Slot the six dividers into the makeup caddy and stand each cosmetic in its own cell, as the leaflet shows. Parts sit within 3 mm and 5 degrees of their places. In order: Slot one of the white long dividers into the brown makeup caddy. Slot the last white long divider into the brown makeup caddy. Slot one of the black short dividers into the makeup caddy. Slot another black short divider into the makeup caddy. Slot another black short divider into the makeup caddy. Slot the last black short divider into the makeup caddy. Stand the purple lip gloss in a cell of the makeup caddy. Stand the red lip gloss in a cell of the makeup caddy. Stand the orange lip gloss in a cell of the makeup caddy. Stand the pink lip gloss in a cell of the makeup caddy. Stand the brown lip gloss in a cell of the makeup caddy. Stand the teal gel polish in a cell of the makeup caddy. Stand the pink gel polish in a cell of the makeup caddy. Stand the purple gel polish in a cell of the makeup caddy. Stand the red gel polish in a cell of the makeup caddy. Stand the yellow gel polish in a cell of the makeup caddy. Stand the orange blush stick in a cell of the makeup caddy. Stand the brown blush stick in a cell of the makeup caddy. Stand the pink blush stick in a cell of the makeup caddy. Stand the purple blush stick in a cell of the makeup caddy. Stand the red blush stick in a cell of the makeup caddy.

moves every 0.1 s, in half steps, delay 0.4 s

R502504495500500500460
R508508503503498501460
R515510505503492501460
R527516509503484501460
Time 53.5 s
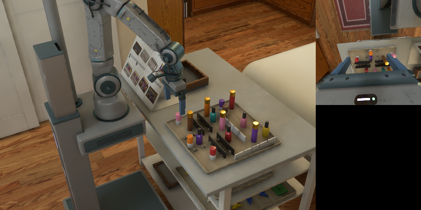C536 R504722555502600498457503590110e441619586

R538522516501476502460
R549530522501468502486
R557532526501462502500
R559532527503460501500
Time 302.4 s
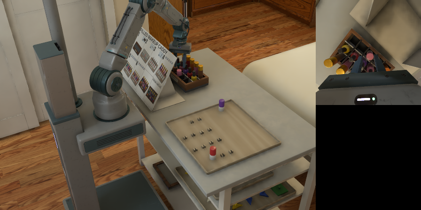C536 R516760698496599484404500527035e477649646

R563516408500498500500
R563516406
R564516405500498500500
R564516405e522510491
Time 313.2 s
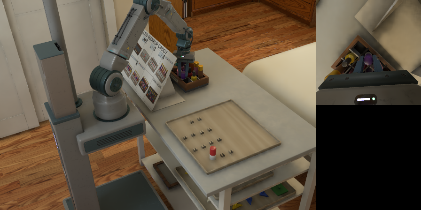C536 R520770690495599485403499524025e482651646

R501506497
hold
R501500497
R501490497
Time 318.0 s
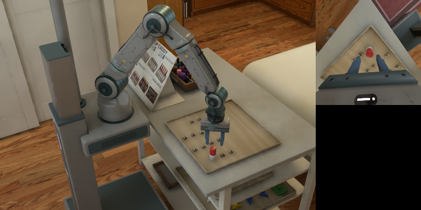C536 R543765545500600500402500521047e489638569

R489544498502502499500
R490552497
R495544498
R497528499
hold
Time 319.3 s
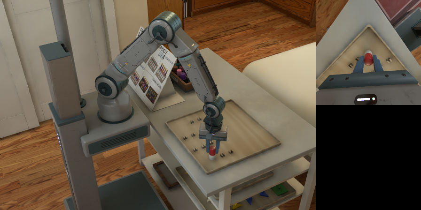C536 R541775545500600500402500522026e494643566

R499488498
R500474500500498500500
R502458510500492500500
R502454527500484500500
R511464558502476499500
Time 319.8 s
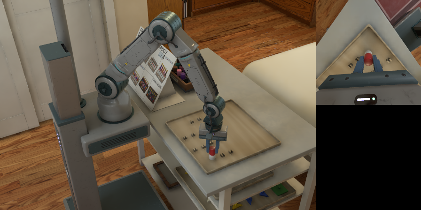C536 R541775545500600500402500522025e494643566

R516480586502472499500
R518492602500470500500
R516492609500468500500
R512492611500466500500e523506562
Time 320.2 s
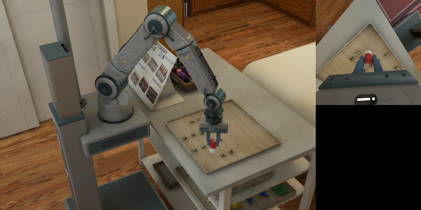C536 R542767549500600500401500514025e490639569

R510492612502464499500
R507492613502464499500
R502492613500466500500
R498492612500468500500
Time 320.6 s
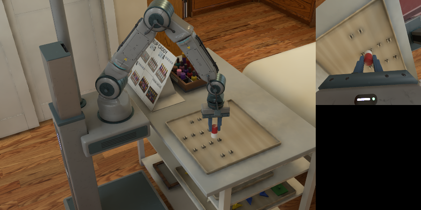C536 R546764570500600500400500492025e489636578

R494492614500466500500
R491492612502466499500
R487492612502466499500
R482492611502466499500
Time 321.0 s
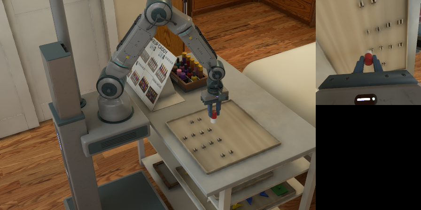C536 R548763593500600500405500468025e488635588

R478490611500466500500
R474490611500466500500
R470492608500466500500
R466492607502466499500
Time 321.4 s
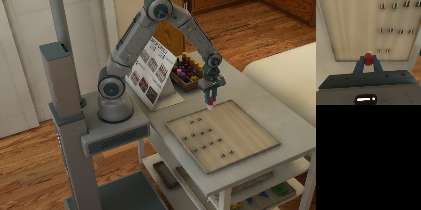C536 R547761617500600500415500447025e488635597

R463492606502466499500
R459492606500466500500
R456492604501466502500e513526557
R455492601503466501500
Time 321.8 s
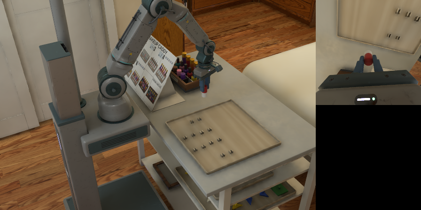C536 R542759639500600500431500428025e486635605

R453492597502466499500
R457494585500470500500
R466496568500476500500
R481498541503484501500
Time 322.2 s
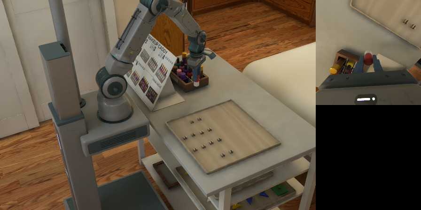C536 R534757662500600500450500413025e485636614

R496500517503490501500
R512502498
hold
hold
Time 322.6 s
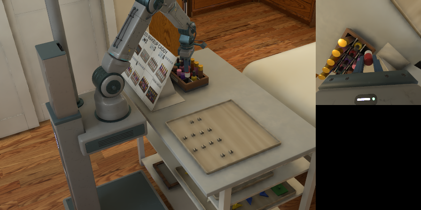C536 R524755680501600499468500405025e485638621

hold
hold
hold
R497500497
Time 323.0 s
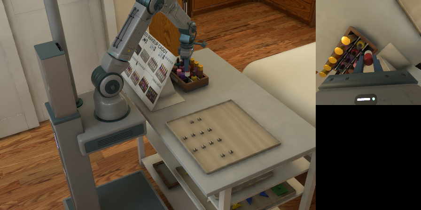C536 R525755681500600500471500404025e486640622

R500500496
R504500494
hold
hold
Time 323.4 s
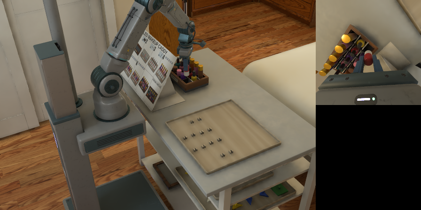C536 R523755682501600500471500404025e486639622

hold
hold
hold
hold
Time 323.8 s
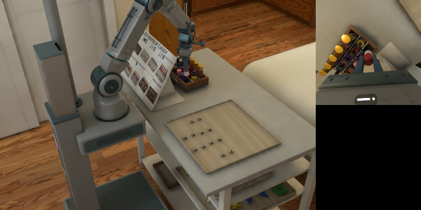C536 R524755681500600500471500404025e486639622

hold
hold
R505502496
R507504495
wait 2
R501500497
